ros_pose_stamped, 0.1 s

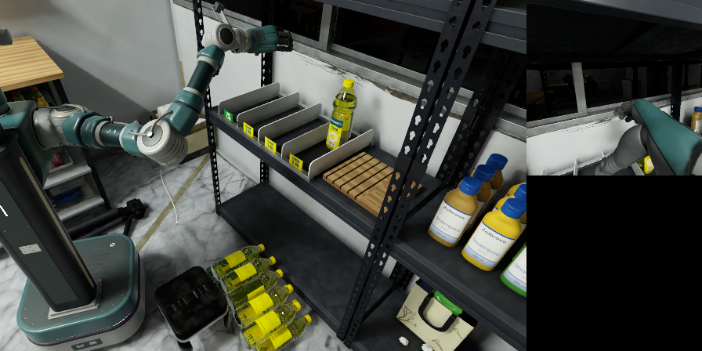R 126 -792 1012, 63 -48 -61, -26 -87 42, 92, tips 15 -7 125, 21 100 125, 4 100 125, -13 101 122, -28 100 105. Base. Camera -889 -469 1360, 74 -22 -64, -27 -96 1
pose: {position: {x: 0.1262, y: -0.7924, z: 1.0123}, orientation: {x: 0.895, y: -0.042, z: 0.366, w: 0.251}}
gripper: {position: 0.0916}
thumb: {thumb_x: 0.0147, thumb_y: -0.0066, thumb_z: 0.1247}
index: {index_x: 0.0210, index_y: 0.0998, index_z: 0.1254}
middle: {middle_x: 0.0038, middle_y: 0.1002, middle_z: 0.1254}
ring: {ring_x: -0.0128, ring_y: 0.1008, ring_z: 0.1216}
little: {little_x: -0.0278, little_y: 0.1000, little_z: 0.1047}
base: {forward: 0.0000, left: 0.0000, turn_left: 0.000}

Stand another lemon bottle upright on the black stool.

pose: {position: {x: 0.1637, y: -0.7429, z: 1.0134}, orientation: {x: 0.924, y: 0.035, z: 0.316, w: 0.210}}
gripper: {position: 0.0915}
thumb: {thumb_x: 0.0148, thumb_y: -0.0062, thumb_z: 0.1247}
index: {index_x: 0.0209, index_y: 0.0995, index_z: 0.1254}
middle: {middle_x: 0.0038, middle_y: 0.0999, middle_z: 0.1254}
ring: {ring_x: -0.0128, ring_y: 0.1005, ring_z: 0.1215}
little: {little_x: -0.0281, little_y: 0.0997, little_z: 0.1051}
